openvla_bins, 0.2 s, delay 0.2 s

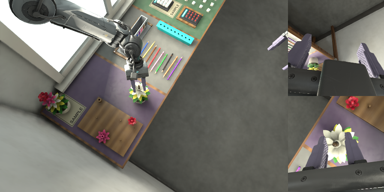R -23 -37 838, 10 73 67, -98 18 -6, 36. L 558 -159 743, -25 48 84, 29 86 -41, 94. Base. Camera 957, 1 -27 -96

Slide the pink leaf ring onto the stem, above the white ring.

127 123 105 128 128 128 96 128 128 128 128 128 128 255 128 128 128
